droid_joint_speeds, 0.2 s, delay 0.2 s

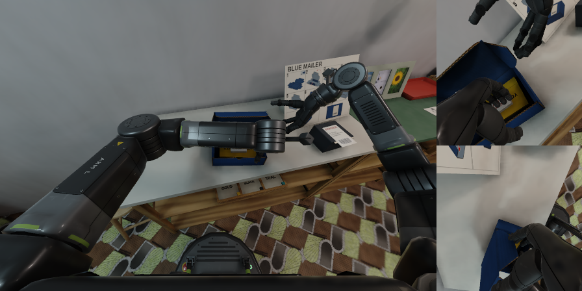R joints 61 48 -36 88 93 -95 139, 531 -219 1001, 23 92 -33, -16 -30 -94, 89, tips 15 -6 125, 21 98 127, 4 99 125, -13 99 121, -28 98 106. L joints 81 -3 -86 96 42 -98 93, 422 -142 915, -2 -2 -100, -100 3 2, 53, tips 15 -13 125, 21 -81 125, 4 -81 125, -12 -82 122, -28 -84 110. Torso joints 274. Base. Head 0 48. Camera 98 -3 1359, 63 0 -78, 0 -100 0

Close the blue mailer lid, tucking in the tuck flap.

[0.00, 0.00, 0.00, 0.00, 0.00, 0.00, 0.00, 0.07, 0.000, 0.000, 0.000, 0.000, 0.000, 0.000, 0.000, 0.000, 0.000, 0.000, 0.000, 0.000, 0.000, 0.000, 0.000, -0.13, 0.31, 0.33, 0.26, 0.18, -0.13, 0.41, 0.08, 0.000, 0.000, 0.000, 0.000, 0.000, 0.000, 0.000, 0.000, 0.000, 0.000, -0.006, 0.000, -0.002, -0.005, -0.004, 0.001, 0.000, 0.000, 0.00, 0.00, 0.00]
